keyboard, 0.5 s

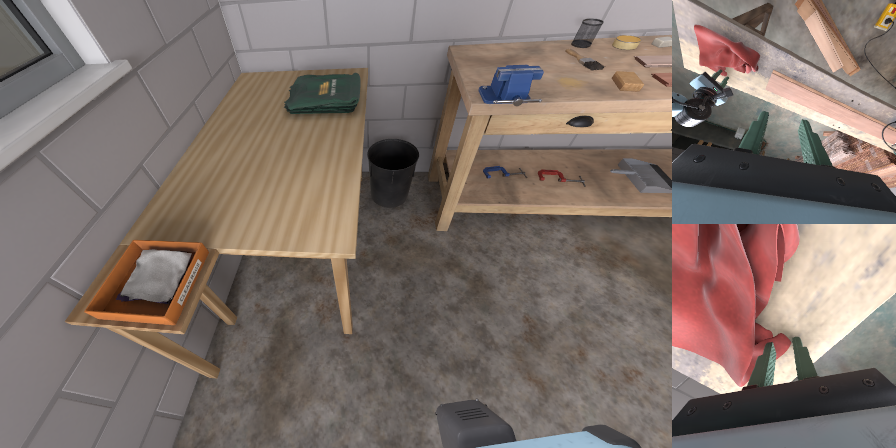R 317 767 -762, -6 100 6, 71 8 -70, 25. L 553 432 -570, 4 94 -34, 99 0 12, 43. Base. Camera 1481, -6 77 63, 100 8 0

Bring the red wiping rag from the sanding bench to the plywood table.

R> a3 r1 w2 x12
